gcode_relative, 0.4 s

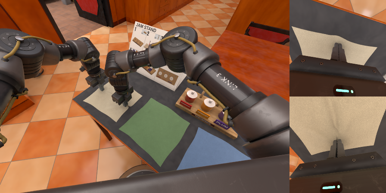R 516 55 13, 1 1 -100, 73 -68 0, 2. L 651 200 13, 0 0 -100, 73 -68 0, 0. Base. Head -7 53. Camera 123 -9 584, 60 -7 -79, -12 -99 0

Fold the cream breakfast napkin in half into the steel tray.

T1 G91 G1 X0.1 Y0.4 Z0.0 A-0.2 B-0.1 C0.0 S3.0
T2 G91 G1 X-0.3 Y0.7 Z2.0 A0.0 B0.0 C0.0 S4.7
